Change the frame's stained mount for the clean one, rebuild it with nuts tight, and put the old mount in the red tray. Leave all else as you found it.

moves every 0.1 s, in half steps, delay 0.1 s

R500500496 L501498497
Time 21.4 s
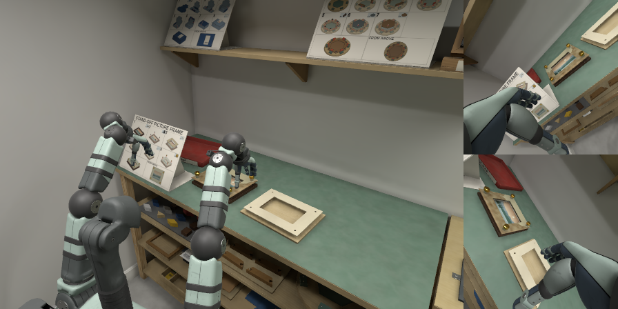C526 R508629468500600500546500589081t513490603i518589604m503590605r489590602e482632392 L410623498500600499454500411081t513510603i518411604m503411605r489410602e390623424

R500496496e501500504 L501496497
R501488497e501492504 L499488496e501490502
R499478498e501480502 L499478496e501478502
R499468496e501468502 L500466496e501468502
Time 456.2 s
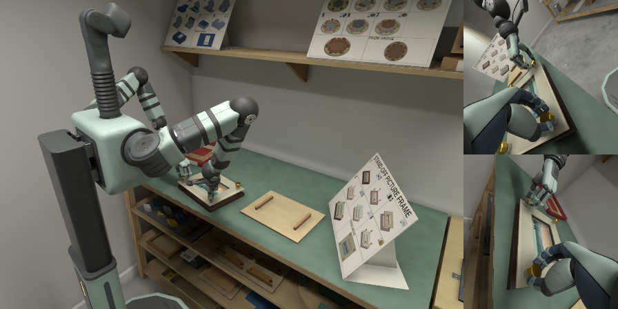C526 R475672504500600500515500599018t512523604i520554604m505553605r492536547e505563462 L440670545500600500426500567018t514477604i520447605m505445604r492464546e395560574

R496498502500544500500 L501502501500542500500
R497498500500542500500e439486585 L501502501500540500500
R497498500499542499500e439496582 L500500500500542500500
R497498500499542499500 L501500499499542501500
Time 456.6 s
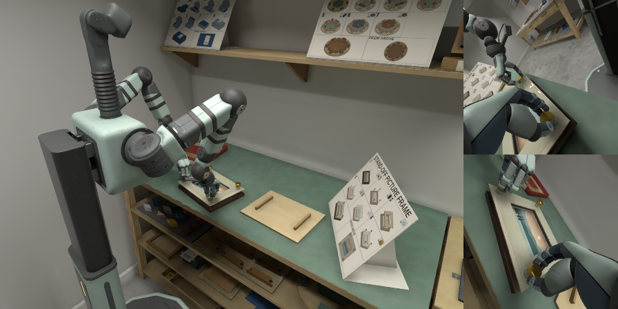C526 R475672504499600500547501588018t512524604i520555605m505554605r492536547e493561479 L439670546501600500451500587018t514477604i520447605m505445604r492464546e400560572

R497498500501544499500e427514580 L501500499499542501500
R499498501501544499500e445526558 L501500499500542500500t497484495m501506498
R499498501500544497500e463530542 L503500497500542500500
R499498501500544497500e468526533 L503500497500542503500
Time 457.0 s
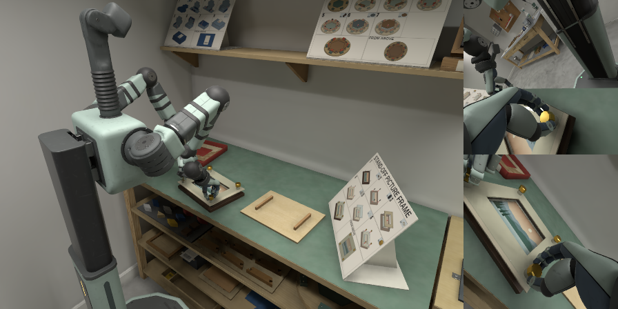C526 R475672504499600500572501569018t512524604i520555605m505554605r492536547e482565492 L439670546501600500480500598018t514477604i520447605m505445605r492464546e407560568

R499498501499564499500 L503502497500562503500
R499498501500592500500 L503502497500588500500
R499498499500610497500 L501500496500604500500
R499498499499612499500 L501500496500608503500
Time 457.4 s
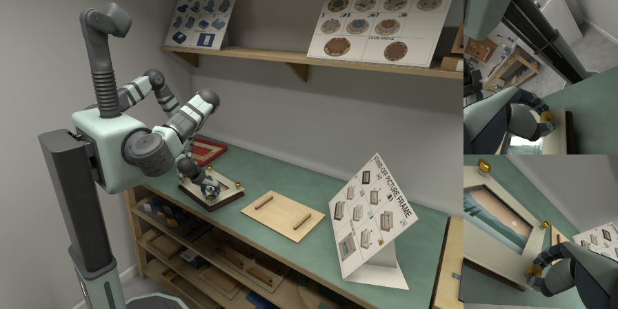C526 R475672504499600500598501521018t512524604i520555605m505554605r492536547e473568498 L439670546501600500532500595018t513477604i520447605m506444605r492464546e421561556

R499498499500580500500 L503500494500578503500
R499498499500536500500 L501500493500534503500
hold
hold
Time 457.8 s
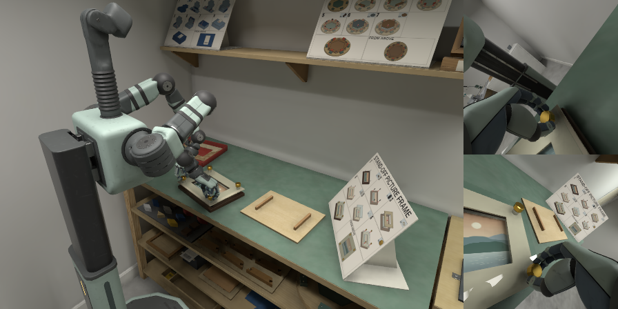C526 R475672504500600500597500474018t513524603i520555605m505554605r492536547e472569499 L439670546500600500569500572019t513477604i520447605m506444605r492464546e428561546

Rt503511497i499495499m500495498 L501500496t498490497i499504499m500504499
R499496499t501502500i500499500m500498500 Lt500498500i500501500m500501500
Rt500499500i500500499m500500499 L501498496t500501500i500499500m500500499
R499498499500492500500t500499500i500500499m500500499 L501498496501494501500m500499500
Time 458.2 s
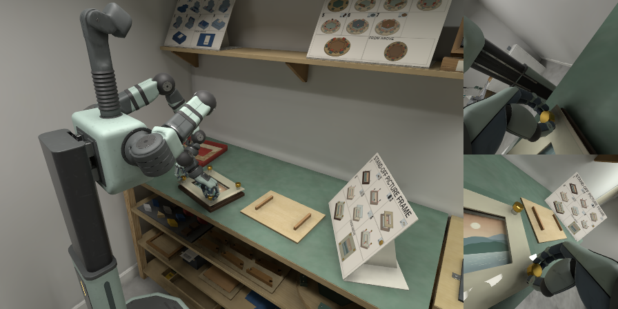C526 R475672504500600500597500474020t513523604i520556605m505555606r492536547e472569499 L439670546500600500570500572020t513477604i521446605m506443605r492464546e428562546

R500498500499452499500t500499500i500500499m500500499 L500500497501456501500t499501500i500499500
R500498500499410499500t500499500i500501500m500501500 L499500499500414500500m500499500
R499498499500390500500t500497500i500504501m500504500 L497500500500396500500t500504500i499497500m500497500
R497498497500392500500t499494500i500507501m500509500r500499503 L497498500500398500500t500507500i499492499m500494500r500501503
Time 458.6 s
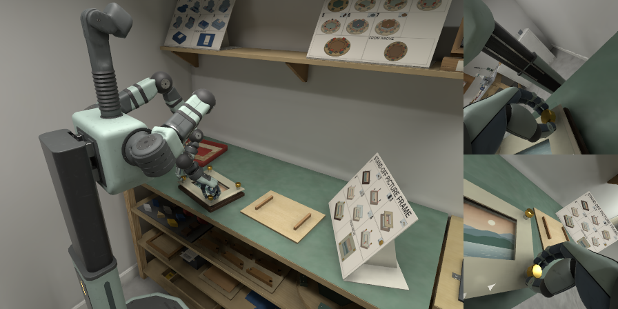C526 R475672505500600499598500519023t513521604i520557604m505557605r492536547e472566498 L440670546500600500534500594024t513479604i521444606m506442605r492464546e417561560

R500498497501416499500m500507500r500498505 L500498497500420500500t500506500i499491499r500502505e430498560
R501498496503442500500m500504500r500498506 L501498496500444500500i500495500m499496500r500502506
R501500496501454501500r500499505 L501498496500458500500t500501500m499499500r500501505
R500500497500456500500r500500504e563482442 L500498497501460499500i500501500r500500504
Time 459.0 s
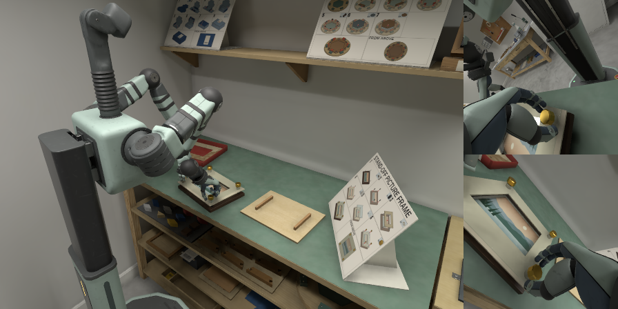C526 R475671505500600500572500569036t512515604i520563605m505564605r492534552e484564489 L440670546500600500480500598037t513485604i520435605m506436605r492466552e405560569

R498500496500458500500e558476436 L499500499501460499500r500500503
R497498497500458500500e564482423 L496500499500462500500
R496498499500456500500e566492416 L497498497500462500500
R499496499500456500500e558502418 L500498497500460500500
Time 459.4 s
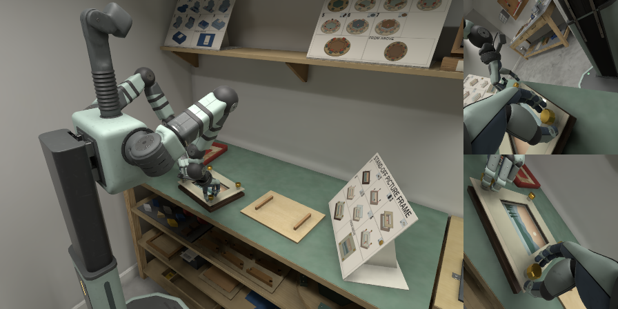C526 R475672504500600499547500588036t512515604i520564605m505564605r492534555e496561475 L440670546500600500452500588036t513485604i520437605m505436605r492466555e399560573

R500496500500456500500 L500498497501460499500
R500498500501456501500 L499498499501462499500
R499500499501448501500 L499500499500454500500
R499500499500428500500 L499500499500434500500
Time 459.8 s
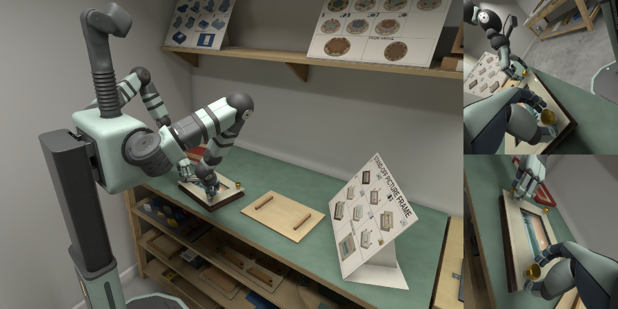C526 R475671504500600500516500599036t512515604i520564605m505564605r492534555e506563460 L440670546500600500428500569036t513485604i520437605m505436605r492466555e394560575

R499498501500410500500 L499500499501418499500
R497498500500398500500 L499498499501406499500
R499498499500394500500 L499498499501400499500
R500500497500410500500 L500498500501416499500e538504486
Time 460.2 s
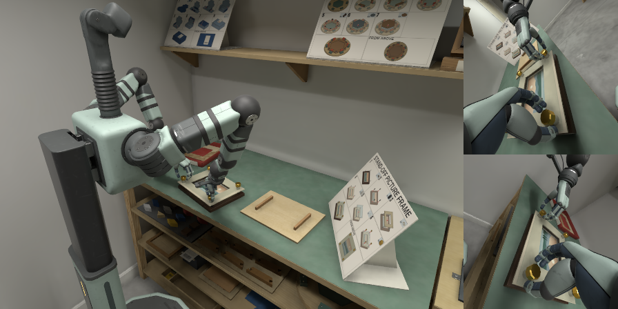C526 R475671505500600500451500587036t512515604i520564605m505564605r492534555e506561457 L440670546499600500401499512036t513485604i520437605m505436605r492466555e394561576

R500500497500436500500 L501500499501440499500
R497500497500448500500 L500500497501452499500
R497498497500452500500 L498498496500454500500
R497498497499452499500 L500498497500454500500e590484425
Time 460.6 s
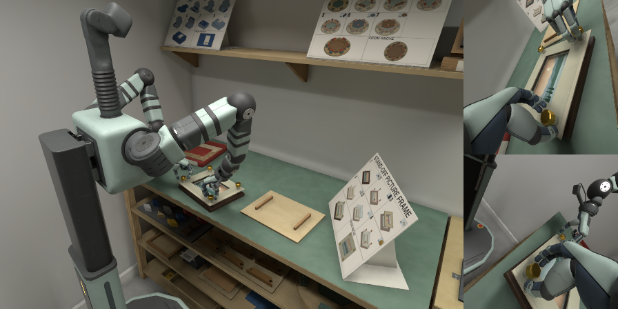C526 R475671505500600500415500553036t512515604i520564605m505564605r492534555e503560464 L440671546500600500405500467036t513485604i520437605m505436605r492466555e406559568

R498500496499452499500 L500498497500454500500e586498424
R499500499500452500500 L500498497501452499500e576512431
R497500500500452500500 L500498497501452499500e562524446
R497500500500452500500 L500498500501452499500e548528458
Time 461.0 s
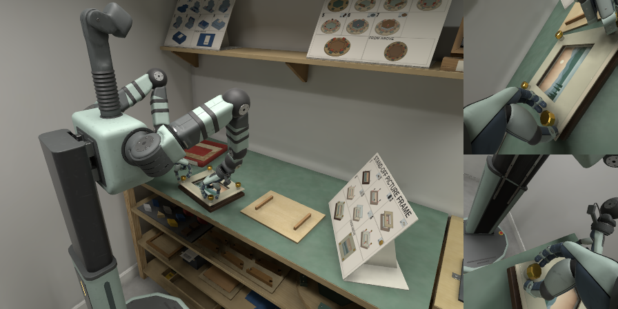C526 R476671505500600500402500519036t512515604i520564605m505564605r492534555e498560472 L440670545500600499422500438036t513485604i520437605m505436605r492466555e422561554

R497498500499440499500 L497500500501442501500e545524449
R497498500499418499500 L499500499500420500500
R499498499500402500500 L499498499501404499500
R499500499500394500500 L499498499501396499500e520516473
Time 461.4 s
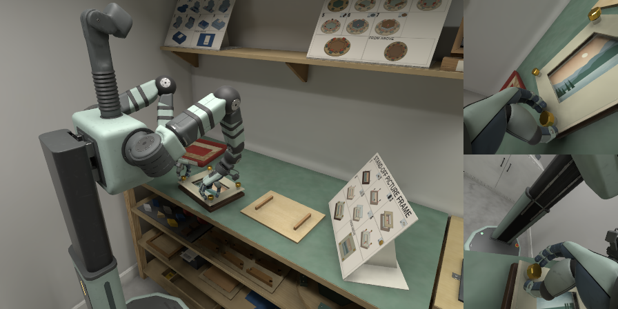C526 R476671505500600500406500467036t512515604i520564605m505564605r492534555e486561486 L440670546500600499461499408036t513485604i520437605m505436605r492466555e431565542

R497500500499406499500 L497500497500410500500
R496498502499448499500 L496500499500450500500
R497498500500484500500
R500500497
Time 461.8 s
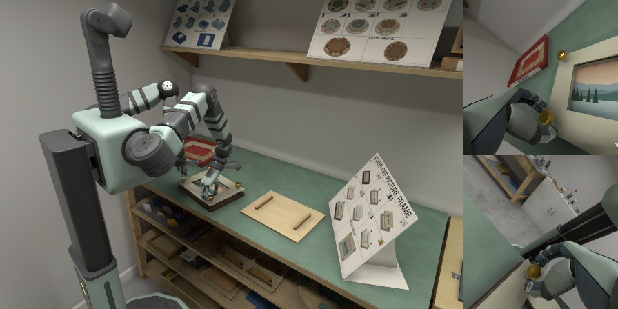C526 R475671505500600500436500423036t512515604i520564605m505564605r492534555e472561496 L440670546500600500512500401036t513485604i520437605m505436605r492466555e432567541

hold
hold
Rt501501500i499499500 L497500500500500500500t500499500m500501500
Rt501504500i499496500m500496500 Lt500496500i500504500m500504500
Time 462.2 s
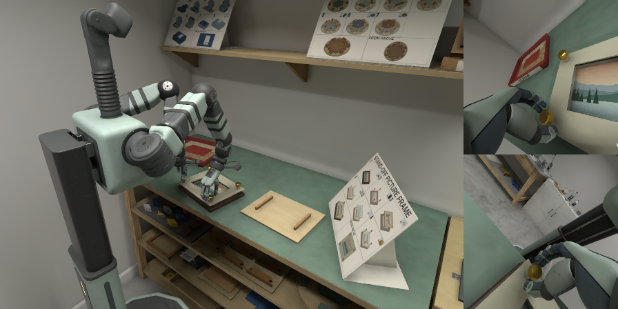C526 R476671505500600500436500423036t512515604i520563605m505564605r492534555e473562496 L441670546500600500512500401036t513485604i520437605m505436605r492466555e432567541

Ri500495500m500493500 Lt500495500i500507500m500505500
Rt500504500i500496500m500496500 Li500504500m500505500
Rt500503500i500496500m500496500 Lt500496500i500504500m500505500
Rt500503500i500496500m500496500 Lt500496500i500504500m501500500
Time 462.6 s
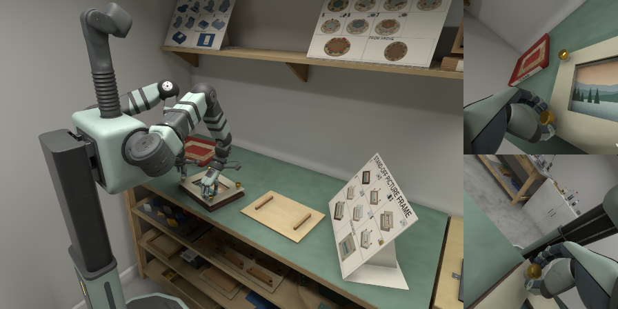C526 R476671505500600500436500423027t513519604i520559605m505559605r492534555e473562496 L440670546500600500512500401027t513481604i520442605m505441605r492466555e432567541

Rt500503500i500496500m500496500 Lt500496500m500499500
Rt500503500i500501500m500501500 Lt500499499i499500500m500502499
Rt500503500i500501500 Lt500495498i499502499m500505498r500500499
Rt500504499i500497499m500497499 Lt501489497i499505499m500508498r500500497
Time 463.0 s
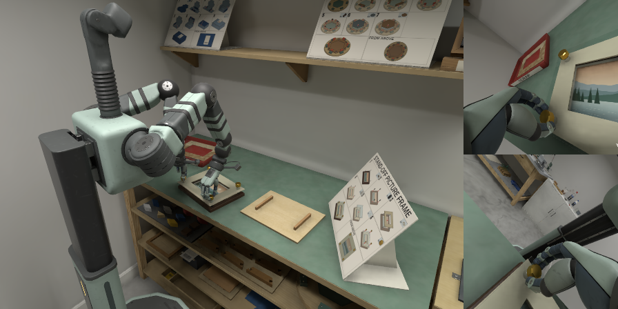C526 R475671505500600500436500423023t513522604i520557605m505558605r492534555e473562496 L440670546500600500512500401023t513477604i520443605m505441605r492466555e432567541

Rt501510497i499492498m500492498r500500498 Lt500492498i500504499m500506498
Rt501516495i499489497m500489496 Lt500491498i500504499m499507498
Ri499491498m500490497r500500497 Lr500500498
L497500497t501490498i499505499m500508498r500500498
Rr500500498 Lt501490497i499506498r500500498
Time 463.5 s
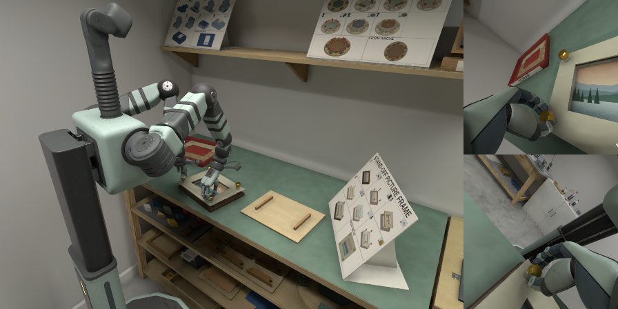C526 R475671505500600500436500423019t513524604i520555605m506556605r492534552e473562496 L440670546500600500512500401019t514475604i520445605m505442605r492466551e433567541

R499500499t501516495r500500498 Lt501488496m500509497r500500498
R497500500r500500498 Lt500487496i499507498m499510497r500500498
Lt500485495i499508498m499511496r500500498
R499500499501502499500r500501498 L496500499500502500500r500499498
R496500499501534499500 L496500499500532500500
R496500499500572500500 L497500500500570500500
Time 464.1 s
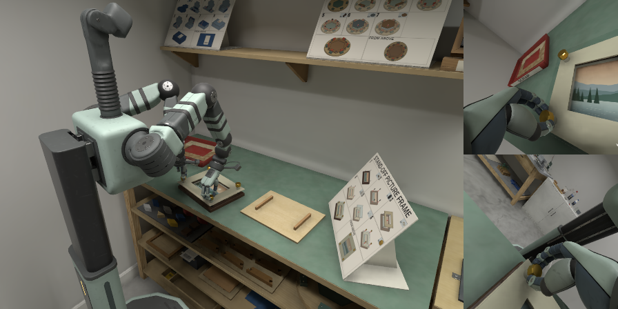C526 R475672505501600500429500430019t513524604i521555605m506556605r492535549e476561494 L440671546500600500502500400018t514475604i520446605m505443605r492465548e432567541

R497500500501594501500r500501498 L499500499501590501500
R497498500501598501500 L497502500500594500500r500499499e476492543
R497498500500584500500 L496500502500582500500
R496500502500566500500e549502442 L494502503500566500500e458488562
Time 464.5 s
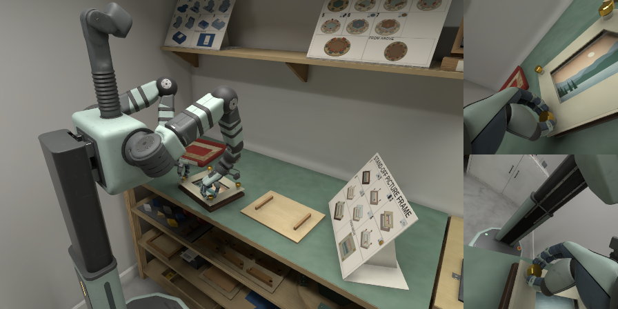C526 R475672504500600500400500490019t513524604i521554605m506556605r492536547e493561479 L440671545500600500442500419018t514475604i520447605m504443605r492464547e428564547

R496498502500556500500 L496502504499556501500e449476557
R496498502500552500500 L496502504500552500500e439472561
R496498502500550500500 L496502504500550500500e431478564
R496498502500548500500 L496502504500548500500t498484495i499505499m501508498e428488564
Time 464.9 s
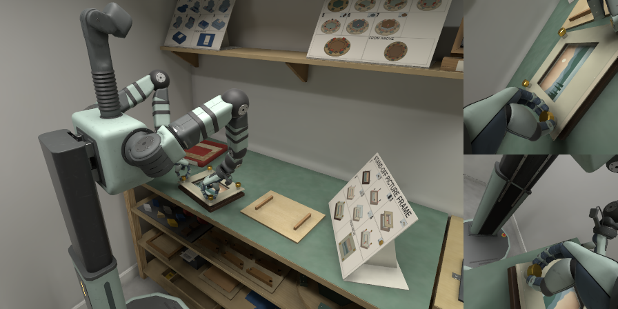C526 R475672504500600500405500531018t513524604i521554605m506555605r492536547e500561469 L440671545499600500415499448017t515476604i520447604m504444605r492464547e417559559

R496498502500546500500 L496502504500546500500e432496557
R496498502500548500500 L496502504500548500500e445500544
R496498502500560500500 L496502504499560501500e445506541
R496498502501572499500t502515495r500501500 L497502506497572500500t496484495m500509497
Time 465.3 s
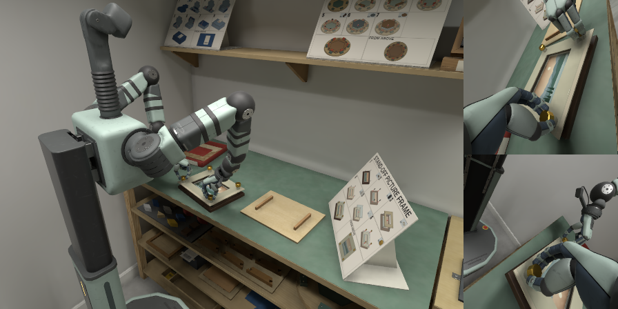C526 R475672504500600500424500565018t513523604i521554605m506555605r492536547e505561461 L440670545499600500401499483018t515475604i520446605m505444605r492464547e405558568

R496500502501582499500 L497502506499580499500
R496500502500590500500 L497504506499588499500
R496498502500574500500t503517495m499493497 L497502506500574500500
R499498501500536500500 L500502506500538500500
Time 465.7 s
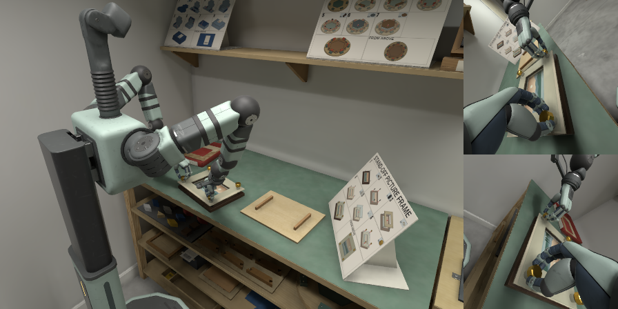C526 R475672504500600500474500597019t512522604i520553605m505555605r492537547e507563456 L439670545500600500409500540018t514475604i520447605m505443606r492464547e398558572

hold
R497498500500500500500
hold
hold
R499500501500520500500 L502502504500520500500
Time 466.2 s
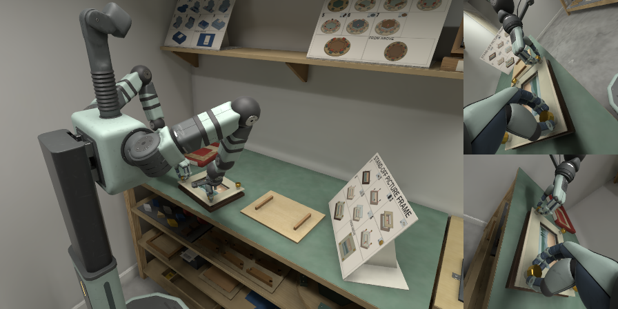C526 R475672504500600500478500598018t513523604i520553605m505555605r492537547e507563456 L439670545500600500411500545018t514475604i520447605m506443605r492464547e398558572

R499500501500542500500 L502502504500542500500
R499498501500550500500t503518494i498493498m500492497 L503502503500552500500t498484494i499506498m500510496
R500498503500548500500t500514496m500492498 L503502503500548500500t501487496m499509497
R500498503500530500500t500512496i499495499 L503504503500530500500
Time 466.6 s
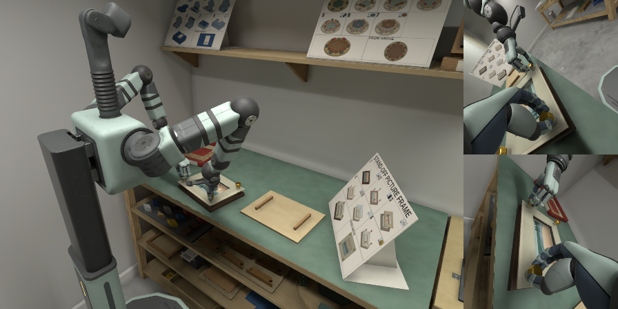C526 R475672505500600500511500599013t514526604i519551604m505553605r492537547e506564461 L439670546500600500430500571013t514473603i520450604m505444605r492464547e401558571

R500498500500512500500t500512497i500496499m500494498 Lt500488497i499503499
Rt499509497 Lt499490497m500508497
Rt499507499i500498500m501495499 Lt498493498i499501500
Rt499503499i500502500m501497499 Lt496497500i500499501m500505499
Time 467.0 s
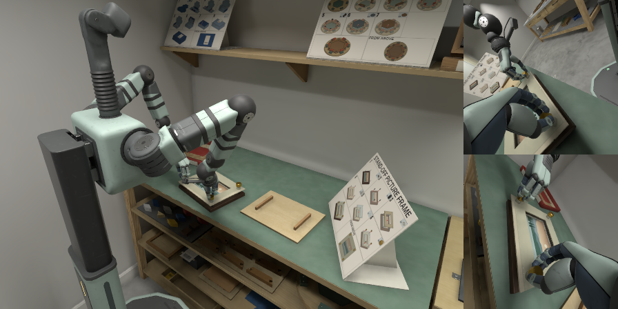C526 R474672505500600500516500599011t514527604i520549604m504554605r492537547e505563462 L439670545500600500434500575007t518469602i520452603m505446605r492464547e402558570

Rt499502500i500501501m500496499r500499501 Lt495500500i500498501m500504499
Rt499501500r500499502 Lt495502501i500497501m500503500r500500501
Rt499501500m500497499r500498503 Lt495502501m500502500r500501502
R501500499500504500500m500498500r500499502 L502504504500504500500t495501500m500503499r500501503
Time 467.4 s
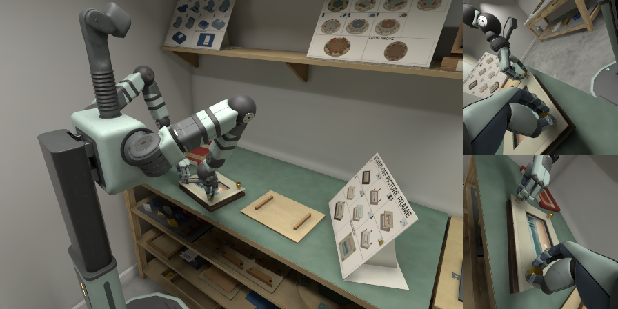C526 R475672505500600500516500599014t514525605i520551605m505554606r492536548e505563462 L439670545500600500434500575010t518470603i519449605m505446606r492464547e402558570

R503502497500522500500t500501500i500500499m500499500r500500499e489498523 L504502504500522500500t496495498i500502499m500505497
R503502497499540499500m500499500r500501498 L504500504501540501500t496491497i500504499m500506498r499500500
R503504497499544499500i500499500m500499500e454490572 L506500503501544501500t497487495i499505498m500508497r500499498
R503504497500544500500 L506500503500542500500t497481493i499507498m500511496
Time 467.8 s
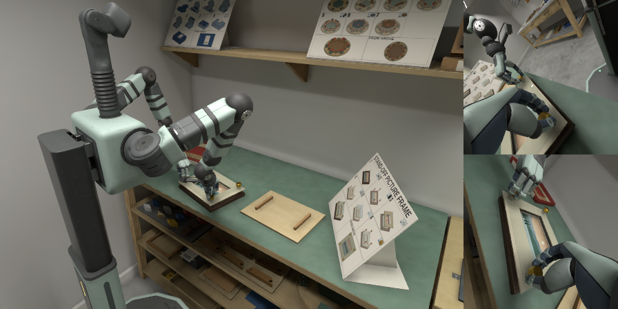C526 R475672505500600500535500594018t514523605i521552605m506555606r492535548e499561472 L439671546500600500450500586013t519472604i520449604m505445605r491465549e406559568

R504502496500534500500 L506500503500532500500t496480492
L506498503500516500500i499507497m500512495
Rt502505499i499499499m499497499 Lt494483493r500500499
Rt500503499i499501499r500500501 L507502498t494492497i499505498m500511495
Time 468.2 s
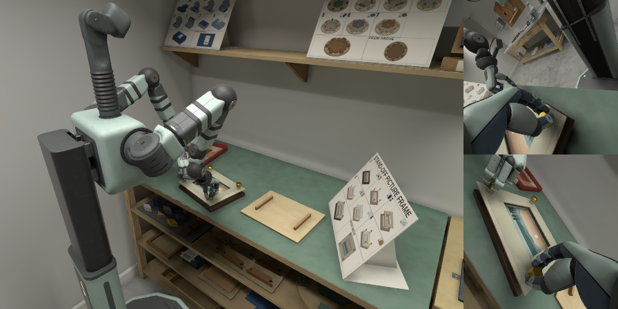C526 R475672506501600500551499586016t515524605i521551606m505555606r492536548e491560481 L439671546500600499466501594001t521462600i520453603m505446606r492464548e408559567

Rt499503499r500499502 Lt494497499i499502500m500510496
L507502501501500499500t493500500i500500501m499508497
R501502496t497503499m500497499r500498507 Lt492503502i500499501m499506498
Rt498511497i499496499m500493497r500499505 Lt492505503i500498501m500505499
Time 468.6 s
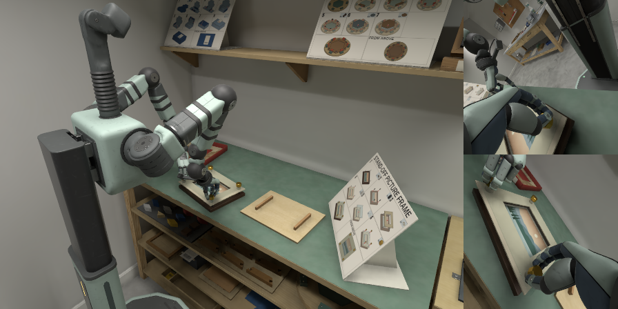C526 R475672505501600500551499586018t515523605i520553605m505556606r492535550e491560482 L439671546500600499467501594001t521463600i519452604m505447605r492464547e408559566

Rt499519494i499492498m500489496r500500501 Lt492506503m500504499r500500501
Rt499510498i499496499m500494498 L506502503t492508503i500497501m500503499
R504498496t500499500i500501500m499500500r500500498 L506500503t491513503i501493501m500498499r500501504
R504496496t500498500m499501500r500500499 L506498503t491519503i501488500m500492499r500502506
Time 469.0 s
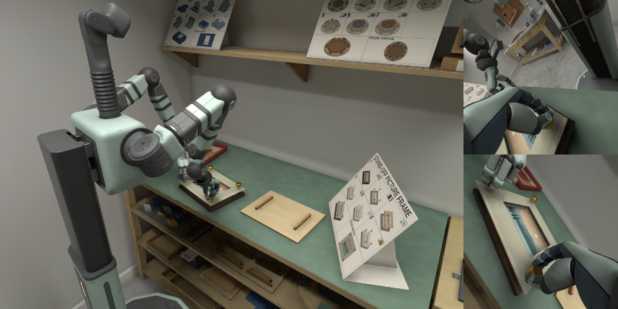C526 R475672505501600500551499586017t516524605i520552605m506556606r492534552e491560481 L439670545500600499467501594004t521464602i519449605m505446606r492464548e408559566

Ri500501500 Lt492519503i500488500m500491499r500502507
R498498496500492500500t499498500i500502500m500502500 L504498501500490500500t493513501i500492500
R497498494500474500500t499499500e541500451 L500498497500472500500t497507500
R498498496500460500500t499496500i500505500m500505500e549500436 L498498496500460500500t499502500
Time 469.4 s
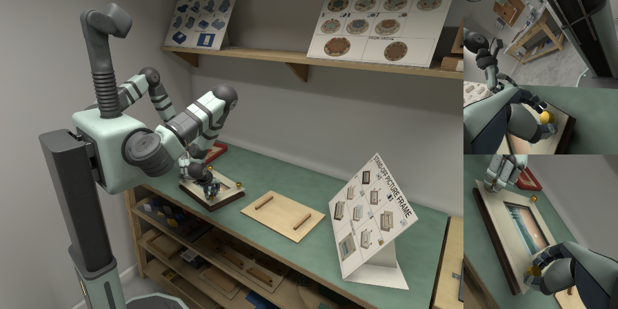C526 R475671505500600500547500588023t516521605i520555605m505557606r492534552e494560477 L440671546500600499461500592035t513485605i520437605m505437605r492466555e407559567

R499498499500456500500t498493500i500509500m500507500r500500502e541500442 L498498496503458500500
R497498500501456501500t498494500i500509500r500500503e527502460 L499498499503456500500
R497498500501464501500t498497500i500504500m500503500e513500477 L497498500500464500500
R499498501501480501500r500500502 L499500501499482499500
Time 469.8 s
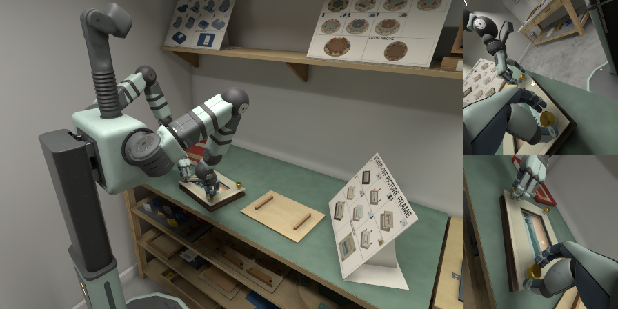C526 R475671505500600500518500598036t514515605i520564605m505564606r492534554e500559468 L440670546500600500434500575037t512486605i520437605m505436605r492466555e402558570

hold
Rt499500500 L499500499500500500500
Rm500499499
Rt499505499i500497500m500496499 Lt500495500i500503500m500503500
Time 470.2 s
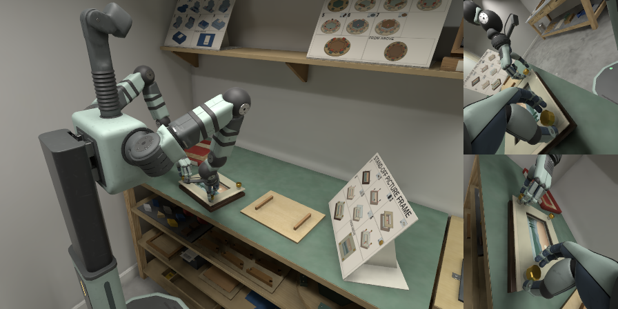C526 R475671505500600500513500599037t513515605i520564605m505564606r492534555e501559467 L440670546500600500431500572037t512486605i520437605m505436605r492466555e401558570

Rt500506500i500495500m500494500 Lt500493500i500505500m500505500
Ri500495500 L500500500i500505500
R500500500t500504500i500495500m500495500 L500500503t500494500i500505500m500505500
Rt500505500i500495500m500495500 Li500505500m500505500
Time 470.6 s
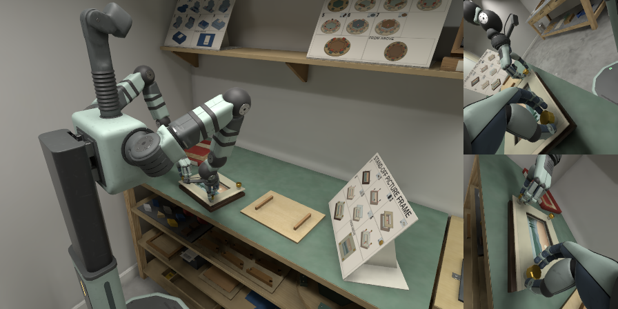C526 R475671505500600500513500599026t513520605i520559605m505559606r492534555e501559467 L440670546500600500431500572026t512479605i520441605m505441605r492466555e402558570

R500500500t500503499i500499499m500499499 L500500500t500498499i500501500m500501500
Rt500508498i499498499m500498499r500500499 L500502500t501492498i499503499m500503499r500500499
R499502501t501515496i499496499m500495498r500500497 L500502503t501485495i499506498m500506497r500500497
Rt501518494i499494498m500493497 Lt502482494i499508498m500508497
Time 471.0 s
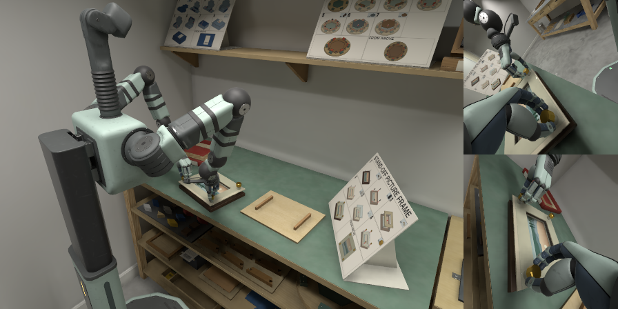C526 R475672505500600500513500599020t513522604i520555605m505555605r492534554e501560467 L440671547500600500431500572020t513476604i520444605m505443605r492466554e402559571

R500500503
Rt501516495i499494499m500494498r500500498 Lt501485495i499507498m500507498r500500498
Ri500496500r500500498 Li499507498r500500498
Rr500500498 Lr500500498
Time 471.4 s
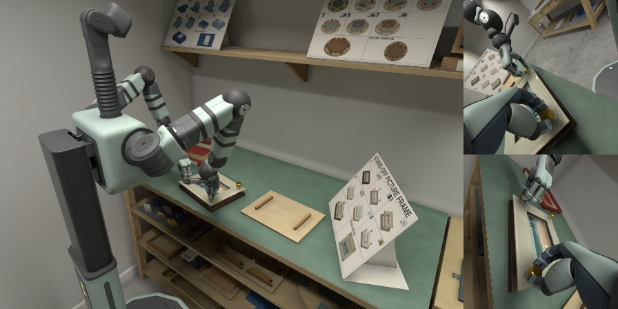C526 R475672505500600500513500599014t514526604i519551604m505553604r492534551e501560467 L441671547500600500431500572014t513472603i520446605m505445604r492466552e402559571

Rr500500498 Lr500500498
Rt500515495i499497499m500495498r500500498
R500498503501510499500t501520493i499494498m500493497r500501498 L500500497500510500500t502481493i499510497m499508497r500499498
R501500501501530499500t501521492i499493497m500492496 L501500496500530500500t502479492i498511496m499509496
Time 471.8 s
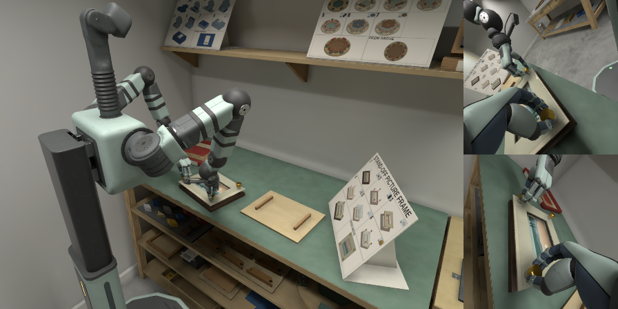C526 R475672505500600500518500598016t513525604i520553605m505554604r492535548e500560468 L441671547500600500435500576016t513474604i520445605m505446605r492466549e402559570

R501500501500546500500t502522492r500501499 L501498496500544500500
R501502501500550500500m499490496r500501499e437488575 L500498497500548500500r500499499
R503500503501542499500e442496564 L500498497500542500500
R503500503503524497500t508522492e468504536 L500498497500524500500
